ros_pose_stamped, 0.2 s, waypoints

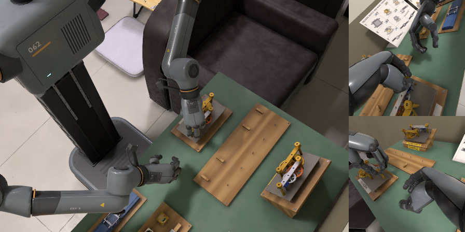R 440 19 63, -39 55 -74, 90 41 -16, 30, tips 17 23 123, 26 70 125, 6 70 125, -15 71 121. L 439 149 89, 2 -2 -100, -81 58 -3, 7, tips 23 -36 123, 24 -58 124, 6 -60 124, -13 -42 57. Base. Camera 793 -230 1158, -35 32 -88, 75 66 -7
right_pose: {position: {x: 0.4401, y: 0.0194, z: 0.0631}, orientation: {x: -0.526, y: -0.769, z: -0.126, w: 0.340}}
right_gripper: {position: 0.0300}
right_thumb: {thumb_x: 0.0171, thumb_y: 0.0235, thumb_z: 0.1235}
right_index: {index_x: 0.0256, index_y: 0.0698, index_z: 0.1247}
right_middle: {middle_x: 0.0056, middle_y: 0.0701, middle_z: 0.1245}
right_ring: {ring_x: -0.0147, ring_y: 0.0706, ring_z: 0.1212}
left_pose: {position: {x: 0.4394, y: 0.1494, z: 0.0885}, orientation: {x: -0.456, y: 0.890, z: -0.015, w: 0.006}}
left_gripper: {position: 0.0066}
left_thumb: {thumb_x: 0.0226, thumb_y: -0.0357, thumb_z: 0.1227}
left_index: {index_x: 0.0245, index_y: -0.0579, index_z: 0.1241}
left_middle: {middle_x: 0.0056, middle_y: -0.0598, middle_z: 0.1241}
left_ring: {ring_x: -0.0134, ring_y: -0.0416, ring_z: 0.0573}
base: {forward: 0.0000, left: 0.0000, turn_left: 0.000}

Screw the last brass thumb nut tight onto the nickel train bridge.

right_pose: {position: {x: 0.4399, y: 0.0197, z: 0.0632}, orientation: {x: -0.526, y: -0.770, z: -0.126, w: 0.340}}
right_gripper: {position: 0.0302}
right_thumb: {thumb_x: 0.0171, thumb_y: 0.0232, thumb_z: 0.1235}
right_index: {index_x: 0.0255, index_y: 0.0693, index_z: 0.1249}
right_middle: {middle_x: 0.0056, middle_y: 0.0696, middle_z: 0.1246}
right_ring: {ring_x: -0.0150, ring_y: 0.0701, ring_z: 0.1212}
left_pose: {position: {x: 0.4409, y: 0.1494, z: 0.0900}, orientation: {x: -0.589, y: 0.808, z: -0.015, w: 0.010}}
left_gripper: {position: 0.0071}
left_thumb: {thumb_x: 0.0230, thumb_y: -0.0352, thumb_z: 0.1221}
left_index: {index_x: 0.0245, index_y: -0.0587, index_z: 0.1236}
left_middle: {middle_x: 0.0056, middle_y: -0.0607, middle_z: 0.1236}
left_ring: {ring_x: -0.0133, ring_y: -0.0418, ring_z: 0.0571}
